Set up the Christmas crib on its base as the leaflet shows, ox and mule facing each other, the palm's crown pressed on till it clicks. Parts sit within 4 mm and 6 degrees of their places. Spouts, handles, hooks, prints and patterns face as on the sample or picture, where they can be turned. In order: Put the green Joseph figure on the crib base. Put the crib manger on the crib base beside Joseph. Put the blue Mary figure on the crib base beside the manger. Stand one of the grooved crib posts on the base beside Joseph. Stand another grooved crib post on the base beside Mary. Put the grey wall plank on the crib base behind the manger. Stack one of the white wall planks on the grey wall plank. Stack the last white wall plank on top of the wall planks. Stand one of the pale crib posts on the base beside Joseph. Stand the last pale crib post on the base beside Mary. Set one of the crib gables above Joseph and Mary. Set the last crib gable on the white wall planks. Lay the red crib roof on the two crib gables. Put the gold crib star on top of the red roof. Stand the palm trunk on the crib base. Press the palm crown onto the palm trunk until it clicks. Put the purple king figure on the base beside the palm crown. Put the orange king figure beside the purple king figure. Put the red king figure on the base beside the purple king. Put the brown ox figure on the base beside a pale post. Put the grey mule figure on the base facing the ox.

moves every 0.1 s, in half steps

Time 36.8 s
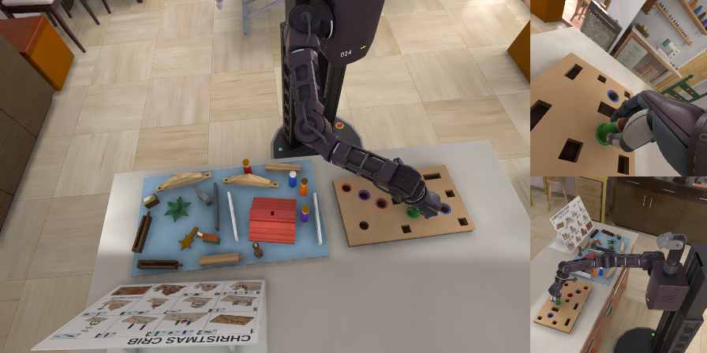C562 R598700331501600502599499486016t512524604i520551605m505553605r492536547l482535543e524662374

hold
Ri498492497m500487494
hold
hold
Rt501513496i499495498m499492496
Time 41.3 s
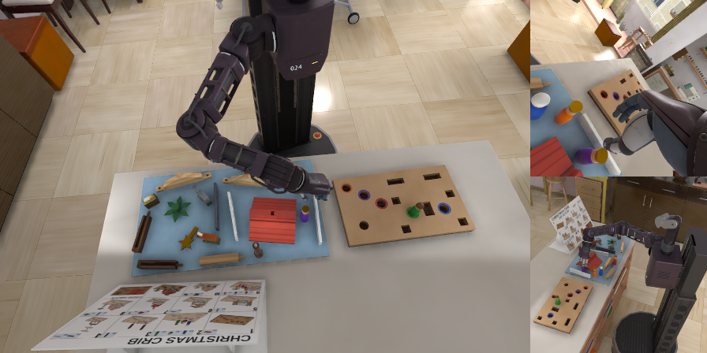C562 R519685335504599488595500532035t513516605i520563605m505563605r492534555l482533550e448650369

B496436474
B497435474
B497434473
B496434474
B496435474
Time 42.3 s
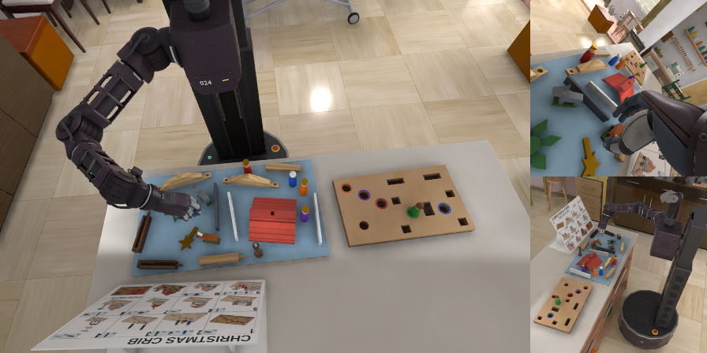C562 R435685324502599488599500515035t513516605i520563605m505563605r492534555l482533550e366650370

B498458484
B499464486
B499471488
R504498502 B499478491
B499485494
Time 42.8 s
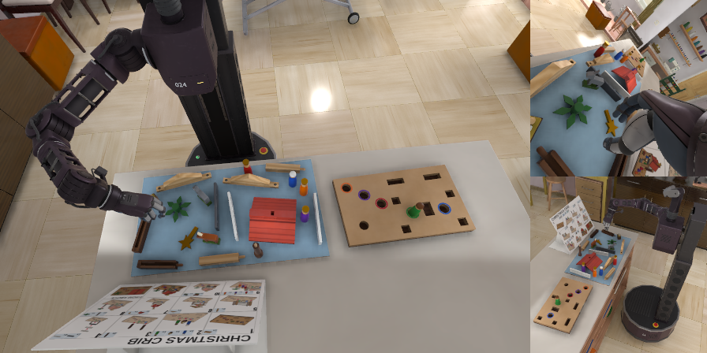C562 R409685324501599488600500510035t513516605i520563605m505563605r492534555l483533550e344650373

B500492497
hold
hold
hold
hold
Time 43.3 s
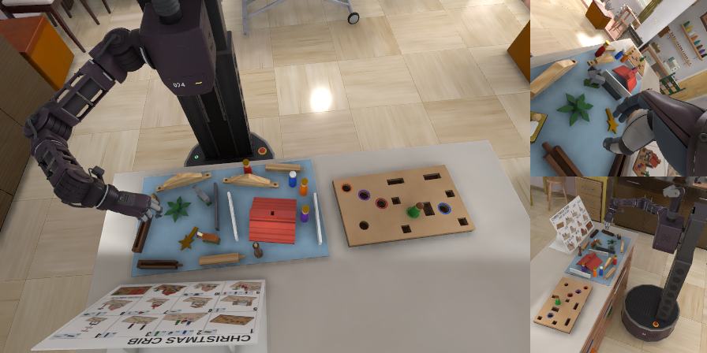C562 R408685324501599488600500509035t513516605i520563605m505563605r492534555l482533550e342650373

R498498504500498500500t500499500i500501500m500501500
R491498518497490500500t500491500i500509500m500509500
R484498534494480499500e474492521
R473500550492470499500e463484530
R468500556490464498500
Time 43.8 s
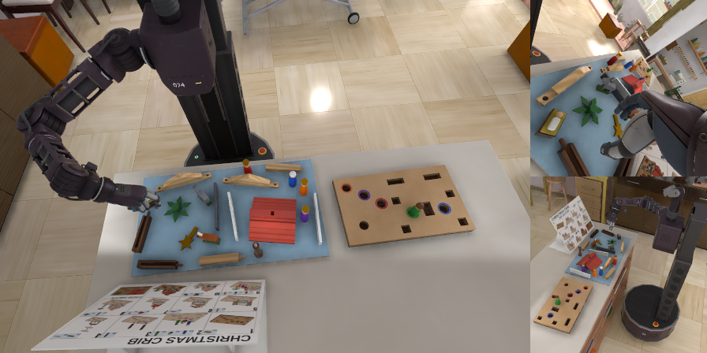C562 R404685331504599483597500525051t513508605i520571605m505571605r492534555l482533550e337648377

R466504560490462498500
R466510560492462496500t500499500e461490541
R468526556493466498500e466494540
R472540545493470498500e477506532
R484550528496482498500e488514520
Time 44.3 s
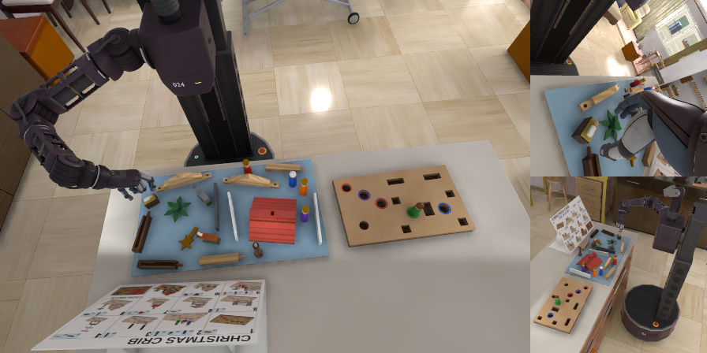C562 R395691344513597479585500553053t513507605i520572605m505572605r492534555l483533550e328648387

R494548512499492498500
R501530504
hold
hold
hold
R502522499501500502500
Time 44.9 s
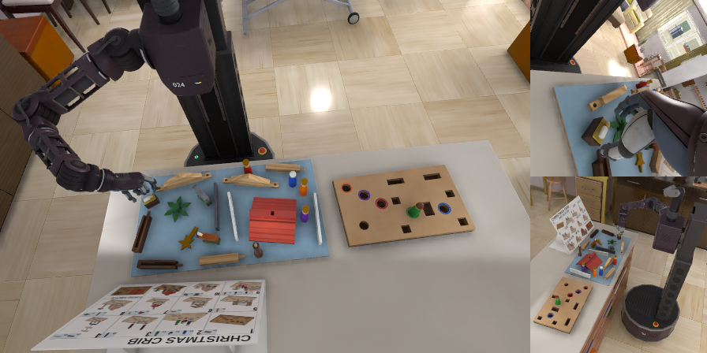C562 R395696345514597479584500554053t513507605i520572605m505572605r492534555l482533550e328650388

R503544497
R503548500501502502500
R501536502
R501520502
hold
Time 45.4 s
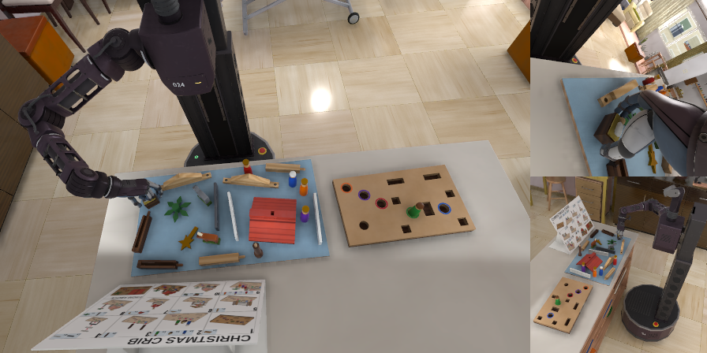C562 R395706344513597480584500554053t513507605i520572605m505572605r492534555l483533550e329654388

hold
hold
Rt500504500i499495500m500495500
hold
Rt500504500i500495500m500495500
Rt500504500i500495500m500495500
